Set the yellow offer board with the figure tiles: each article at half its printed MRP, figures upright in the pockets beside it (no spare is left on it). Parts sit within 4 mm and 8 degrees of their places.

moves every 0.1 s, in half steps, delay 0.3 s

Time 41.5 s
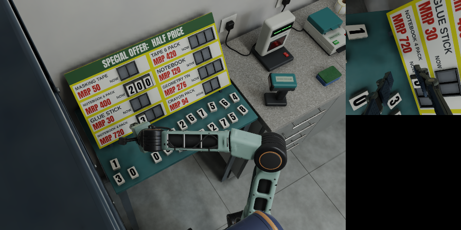C561 R470808401473584548462445575050e574735352

R442546444462504478500e387570538
R456550459469504482500
R477538480481502489500
R493520496
R500506500
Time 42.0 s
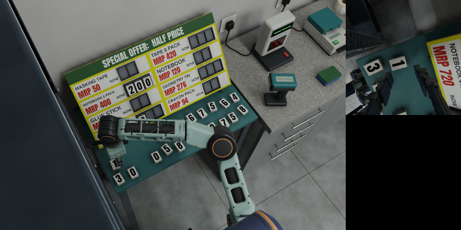C561 R450817380498600505458494591050e541751366

hold
hold
hold
R500510500
R500520500
R502524501
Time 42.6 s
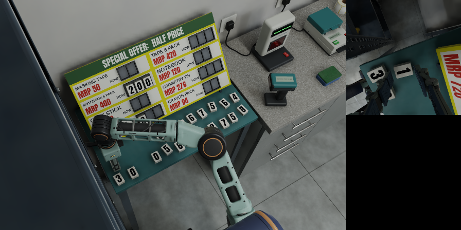C561 R448821379500600500459500591050e535756369

R499518502
R500512500
R500508500500500500482
hold
R500502500
